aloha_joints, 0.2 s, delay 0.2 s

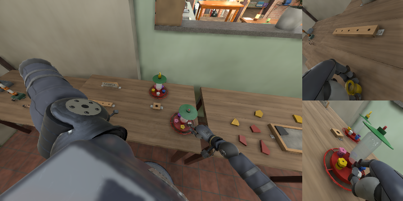R joints 41 35 -78 95 51 -24 -2, 475 -6 844, 12 23 -97, 46 85 26, 0, tips 33 78 94, 29 110 122, 5 40 64, -10 38 58, -22 37 54. L joints 47 90 -129 123 6 -70 172, 122 506 817, -1 -1 -100, -2 -100 1, 19, tips 15 -31 124, 24 -64 125, 7 -65 125, -10 -40 64, -21 -39 58. Torso joints 801. Base. Head 41 52. Camera 107 50 1506, 46 41 -79, 66 -75 0
[0.812, 1.570, -2.255, 2.146, 0.108, -1.220, 3.010, 0.20, 0.015, -0.031, 0.124, 0.024, -0.064, 0.125, 0.007, -0.065, 0.125, -0.010, -0.040, 0.064, -0.021, -0.039, 0.058, 0.712, 0.613, -1.362, 1.657, 0.883, -0.422, -0.038, 0.00, 0.033, 0.078, 0.094, 0.029, 0.110, 0.122, 0.005, 0.040, 0.064, -0.010, 0.038, 0.058, -0.022, 0.037, 0.054, 0.801, 0.000, 0.000, 0.000, 0.719, 0.906]

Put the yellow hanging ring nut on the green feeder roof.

[0.826, 1.604, -2.252, 2.183, 0.099, -1.238, 2.988, 0.04, 0.016, -0.040, 0.121, 0.023, -0.058, 0.123, 0.006, -0.059, 0.123, -0.010, -0.040, 0.060, -0.021, -0.040, 0.054, 0.713, 0.615, -1.360, 1.662, 0.882, -0.425, -0.035, 0.00, 0.033, 0.078, 0.094, 0.029, 0.109, 0.121, 0.005, 0.040, 0.064, -0.010, 0.038, 0.058, -0.022, 0.037, 0.055, 0.800, 0.000, 0.000, 0.000, 0.717, 0.906]
